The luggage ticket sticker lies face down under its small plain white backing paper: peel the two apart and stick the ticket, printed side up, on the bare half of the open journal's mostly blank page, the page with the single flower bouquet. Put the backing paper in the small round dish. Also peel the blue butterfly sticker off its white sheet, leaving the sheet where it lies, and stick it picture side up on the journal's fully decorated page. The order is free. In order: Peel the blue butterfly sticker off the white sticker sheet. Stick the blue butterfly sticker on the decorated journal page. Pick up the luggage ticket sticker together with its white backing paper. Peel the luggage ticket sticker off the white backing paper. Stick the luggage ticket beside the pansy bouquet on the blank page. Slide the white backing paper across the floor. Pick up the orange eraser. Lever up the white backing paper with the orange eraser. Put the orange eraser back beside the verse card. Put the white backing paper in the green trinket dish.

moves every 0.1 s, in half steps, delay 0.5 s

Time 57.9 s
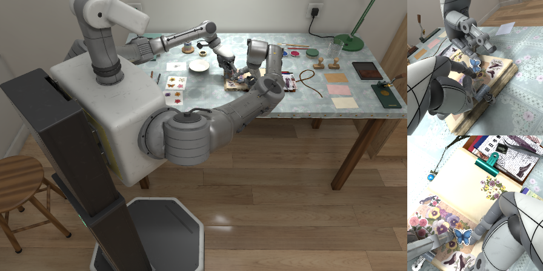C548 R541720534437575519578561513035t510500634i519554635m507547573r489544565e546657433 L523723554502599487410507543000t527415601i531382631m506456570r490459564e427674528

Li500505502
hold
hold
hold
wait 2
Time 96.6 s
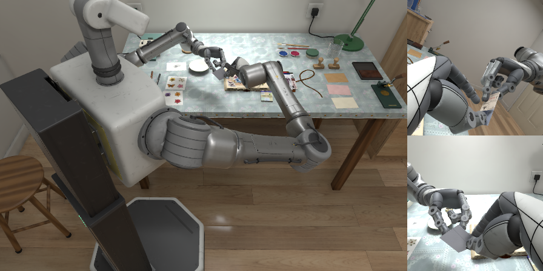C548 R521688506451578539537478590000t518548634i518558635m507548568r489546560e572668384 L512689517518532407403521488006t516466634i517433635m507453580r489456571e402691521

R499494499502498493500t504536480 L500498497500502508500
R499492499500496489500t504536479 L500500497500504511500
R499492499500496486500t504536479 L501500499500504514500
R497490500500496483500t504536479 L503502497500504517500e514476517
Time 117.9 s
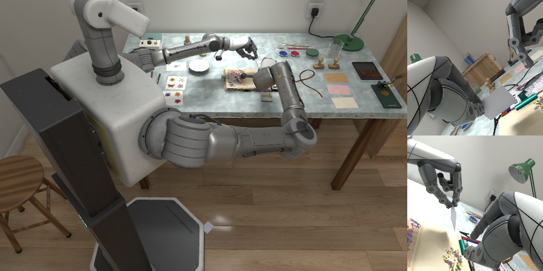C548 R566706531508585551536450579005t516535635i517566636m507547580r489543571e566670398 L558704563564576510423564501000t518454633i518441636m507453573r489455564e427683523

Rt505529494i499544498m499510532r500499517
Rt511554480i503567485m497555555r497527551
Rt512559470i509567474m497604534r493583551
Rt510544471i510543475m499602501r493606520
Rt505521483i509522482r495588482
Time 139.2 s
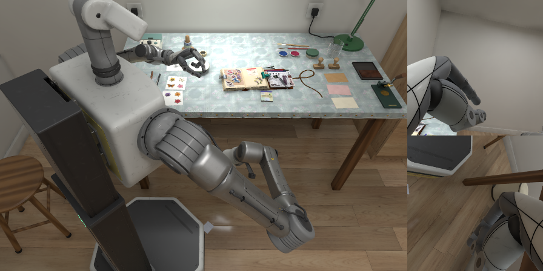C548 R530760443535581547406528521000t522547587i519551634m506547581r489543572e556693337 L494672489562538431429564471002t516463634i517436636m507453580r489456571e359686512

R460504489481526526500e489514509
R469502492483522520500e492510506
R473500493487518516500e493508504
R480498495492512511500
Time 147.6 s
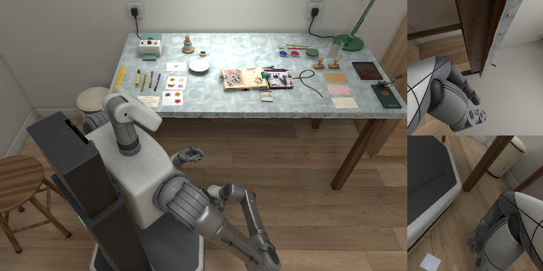C548 R507837435500600500425500566000t522547587i519551634m506547581r489543572e549770341 L493761452575458449440490420002t516463634i517436636m507453580r489456571e353784453

R499540499e501542501 L499542499e500542500
R499540499e501544501 L499542499e500544500
R500542500e500544500 L499542499e500544503
R500542500e499544501 L499540501e499542504
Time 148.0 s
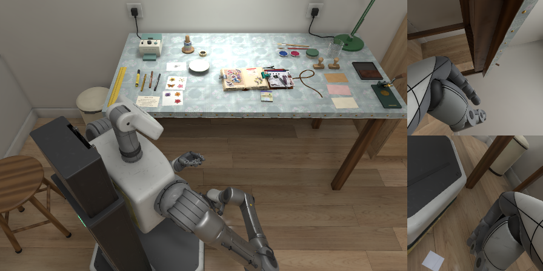C548 R507845435500600500425500566000t522547587i519551634m506547581r489543572e549778341 L493770452575457449440490420002t516463634i517436636m507453580r489456571e353793453

R500540500e500542500 L499540501e500542503
R499538499e501542501 L499538499e500542508
R500532500e504540501 L499532499e500540525
R500526500e504534501 L500524500e502534527
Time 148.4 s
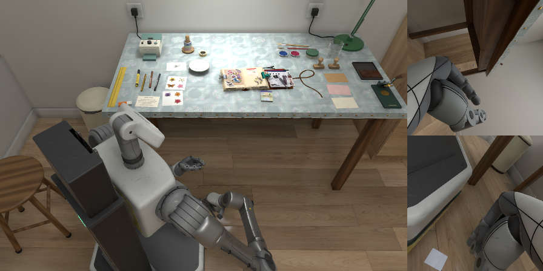C548 R506854435500600500425500566000t522547587i519551634m506547581r489543572e549787341 L493779452575458449440490420002t516463634i517436636m507453580r489456571e353802453

R500518500e501522501 L500516500e503524514
R500510500e500512500 L499512499e500512500
L499506499e500504497
Le500502497
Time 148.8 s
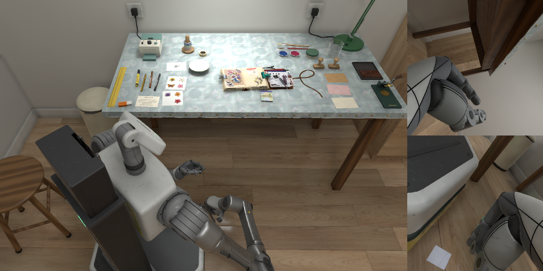C548 R506863435500600500425500566000t522547587i519551634m506547581r489543572e549796341 L493787452575458449440490420002t516463634i517436636m507453580r489456571e353810454

hold
hold
hold
Rt500501502i499504501
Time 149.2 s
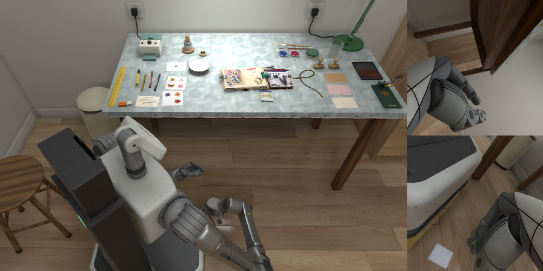C548 R507866435500600500425500566000t522547587i519551634m506547581r489543572e549801341 L493790452575458449440490420002t516463634i517436636m507453580r489456571e353816457

R499500499t498499519i497519504
Rt493481541i497540504
Rt489457544i497553500
Rt489446527i500544497
Rt493461508i500529495
Rt497480498
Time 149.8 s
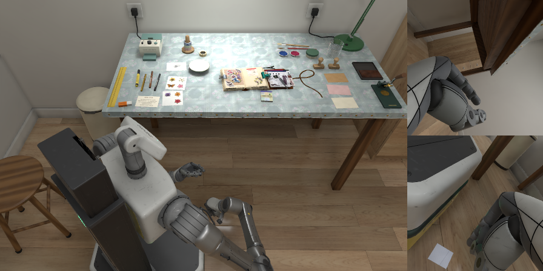C548 R506866435500600500425500566000t522548587i519551634m506547581r489543572e549801341 L493791452575458449440490420002t516463634i517436636m507453580r489456571e353816457

Rt499493499
hold
R499506501t501505500i500498500
R497520503t501509501i500494501
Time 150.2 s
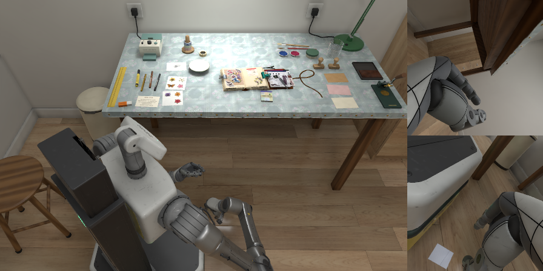C548 R506866435500600500425500566045t512511635i516598638m506547581r489543572e549801341 L493791452575458449440490420002t516463634i517436636m507453580r489456571e353816457

R494534506t502512501i500491500
R493544504t502511500i500494499
R492548506t502511497
R492552506t502510495i500496499
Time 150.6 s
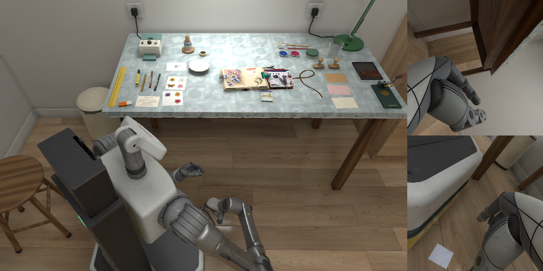C548 R506866435500600500425500566072t509490633i516610635m506547581r489543572e549801341 L493791452575458449440490420002t516463634i517436636m507453580r489456571e353816457

R492552509t501504497i500493496
R493552507t501503497i500496498
R492550509i500496496
R492552506t500503499i500498500m500500499
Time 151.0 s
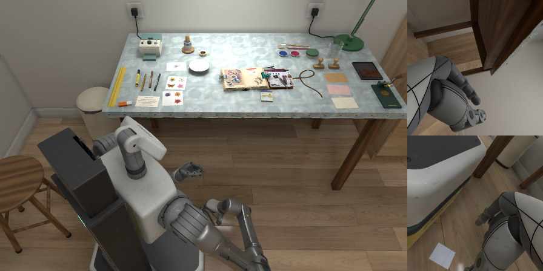C548 R505872436500600500425500566054t511503634i516599636m506547581r489543572e547804342 L493791452575458449440490420002t516463634i517436636m507453580r489456571e353816457

R492552506t500508499i500491500m500500497r500500498
R494548506t500499500i500499499m500500499r500500499
R494542506t500503500i500496499
R496538504t500506499i501494498m500500497r500501497
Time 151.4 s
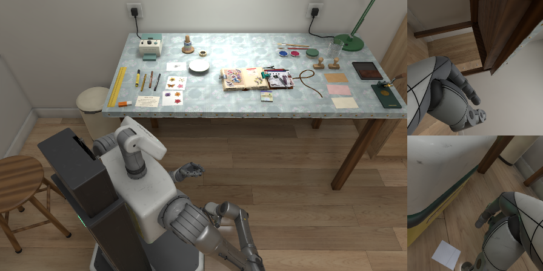C548 R504883438500600500425500566042t513512630i516592633m506547581r489543572e542808345 L493791452575458449440490420002t516463634i517436636m507453580r489456571e353816457

R497532503t500511498i501490499r500500497
R500528500t500507499i501493500r500500497
R500526500t498491501i499508499m500500504r500499503
R500526500r500500504
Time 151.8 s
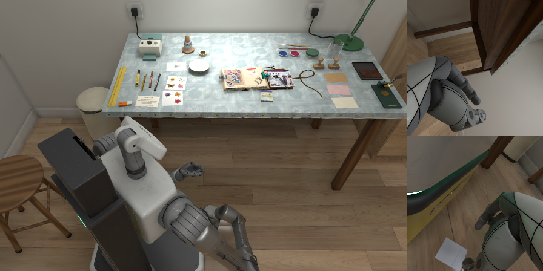C548 R502894439500600500425500566033t514517629i516586633m506547579r489543570e537812348 L493791452575458449440490420002t516463634i517436636m507453580r489456571e353816457

R500522500
R499518499
R500512500i500501500
R500506500
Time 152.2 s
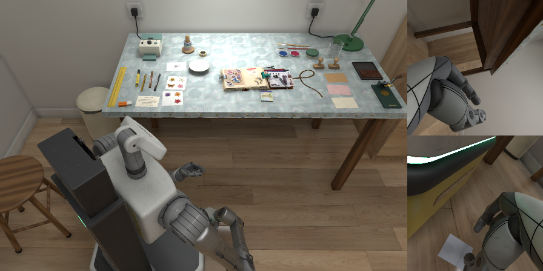C548 R502902440500600500425500566022t515524627i517578631m506547576r489544567e533815350 L493791452575458449440490420002t516463634i517436636m507453580r489456571e353816457

hold
hold
hold
R500506500t500501498i500498498
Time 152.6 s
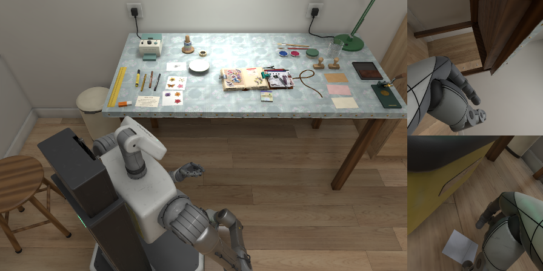C548 R502906439500600500425500566039t513513629i516589630m506547580r489544571e531816352 L493791452575458449440490420002t516463634i517436636m507453580r489456571e353816457

R499512499t501504495i500495495
R499516499t501504495
R499516499t501504496i500496496
R499516499
R499516499t499501502i500498500
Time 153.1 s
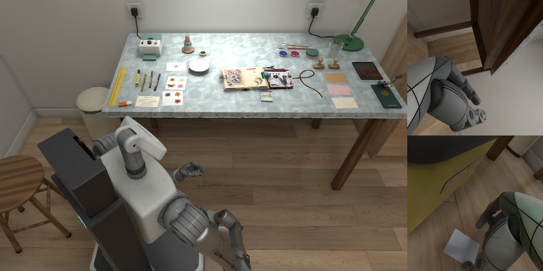C548 R502907439500600500425500566039t513513629i516589630m506547580r489544571e530817352 L493791452575458449440490420002t516463634i517436636m507453580r489456571e353816457

Rt500507502i501492499m500500497r500500498
R500502500t500500499i500500499m500499500r500499500
Rt500503498i500498498r500499500
Rt500498497i500504500m500500501r500500501
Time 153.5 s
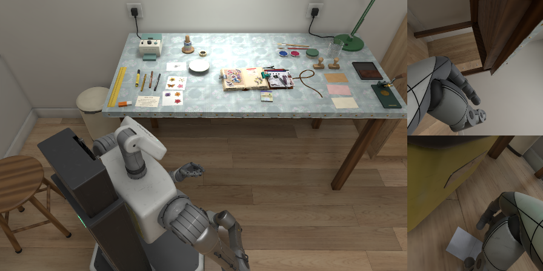C548 R502911439500600500425500566032t514517624i516583625m506547580r489544571e529818353 L493791452575458449440490420002t516463634i517436636m507453580r489456571e353816457

hold
hold
hold
hold
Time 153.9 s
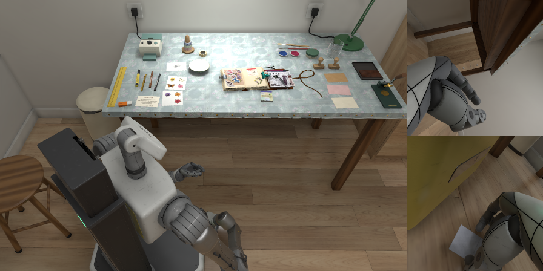C548 R501913439500600500425500566025t515521625i517578623m506547579r489543570e527818353 L493791452575458449440490420002t516463634i517436636m507453580r489456571e353816457

hold
R500500503
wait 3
R500502500
R500506500
R500508500
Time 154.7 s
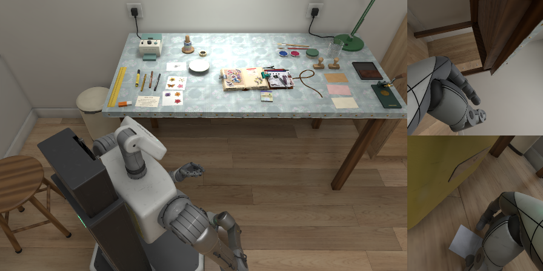C548 R501913439500600500425500566029t515519622i517582623m506547580r489543571e527818354 L493791452575458449440490420002t516463634i517436636m507453580r489456571e353816457

R500508500
R501510499
R500508500
R500504500
Ri499501500
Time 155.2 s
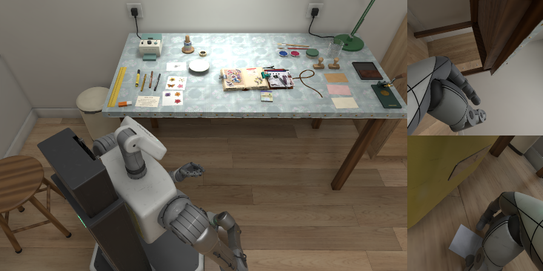C548 R501914439500600500425500566029t515519622i517582623m506547580r489543571e527819354 L493791452575458449440490420002t516463634i517436636m507453580r489456571e353816457

hold
Ri499502501
hold
hold
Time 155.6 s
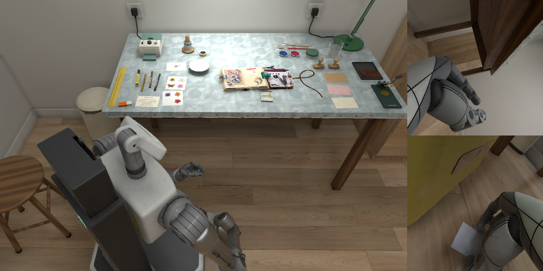C548 R502916440500600500425500566028t515519622i517581623m506547580r489543571e526819355 L493791452575458449440490420002t516463634i517436636m507453580r489456571e353816457

R500504500t500503501i500498501
Rt501504501i501496501
hold
Rt501505500i501495500
Ri500495500
R501506496t501505500
Rt500500499i500499500
Rt500503499i500496499m500500499r500500499
Rt500504499i501494499m500500496r500500497
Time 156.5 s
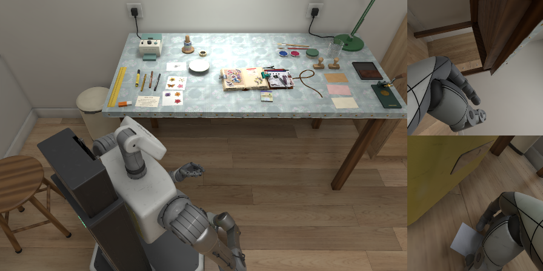C548 R501915440500600500425499566026t515521622i517580624m506547580r489543571e526819355 L493791452575458449440490420002t516463634i517436636m507453580r489456571e354816457

Rt500504500
Rt500503500m500500497r500500497
Rt500503500i501495500m500500497r500500497
Rt500503500m500500497r500500497
Ri501495500m500500497r500500497
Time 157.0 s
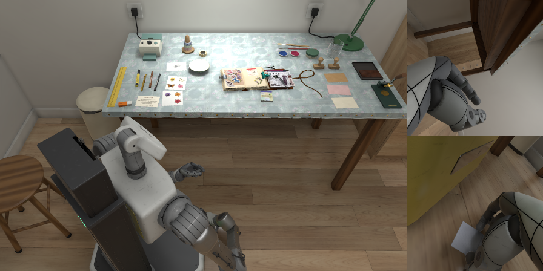C548 R501916440499600501425499566023t515524622i517580623m506547580r489543571e525819355 L493791452575458449440490420002t516463634i517436636m507453580r489456571e354816457

Rt500502500i500495500m500500497r500501497
Rt500502500m500500497
R500502497t500503500i500495500m500501497r500501498
R500496497r500501498
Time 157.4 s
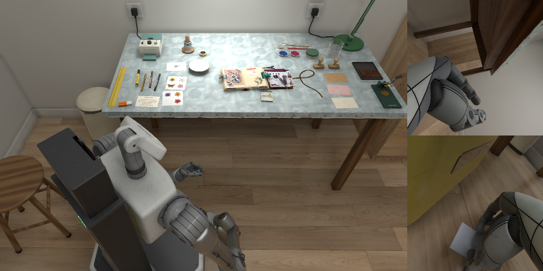C548 R501916440499600500425499566017t516528621i517576623m506547575r489543567e525819355 L493791452575458449440490420002t516463634i517436636m507453580r489456571e354816457

R500490497t500503500i501496500r500501499
R501490499t500503500i501496500
Rt500503499i500497499
R500498500t500500501i500500501m500499511r500498509
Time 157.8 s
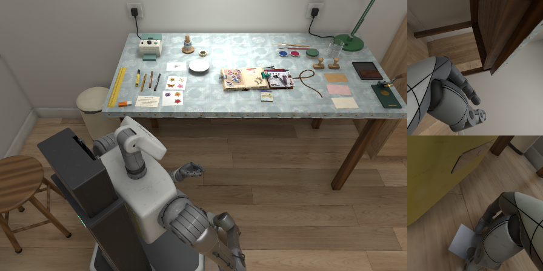C548 R501916440500600500425499566013t516531621i518573622m506547571r489544564e525819355 L493791452575458449440490420002t516463634i517436636m507453580r489456571e354816457

Rt500503501i500498501
hold
Rt501504500i500496500
Rt501505500i500495500r500500501
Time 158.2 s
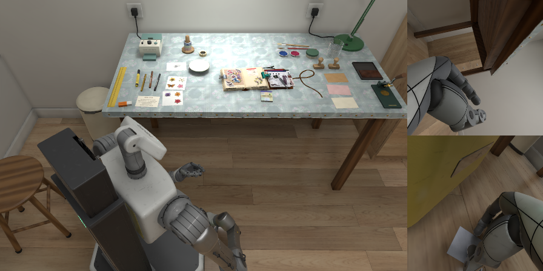C548 R501915439500600500425500566007t517534621i519568623m506548569r489545562e526819354 L493791452575458449440490420002t516463634i517436636m507453580r489456571e354816457

Rt501505500
Rt501504500i501495500
Rt500498500i500501500
R504498496501500501500t499493500i499504500
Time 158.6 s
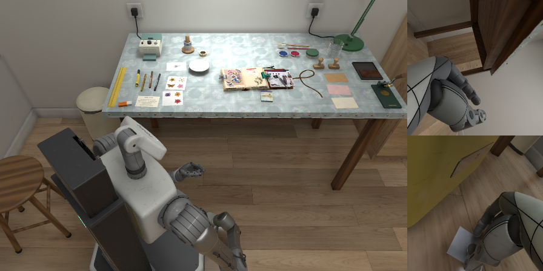C548 R501915439500600500425500566003t517537622i519566624m507547580r489543571e526819354 L493791452575458449440490420002t516463634i517436636m507453580r489456571e353816457

R508498489503500503500t498490500i498509500
R508500489503500503500t498489500i498510500
Rt498489500i499511500
Rt498489500i499511500
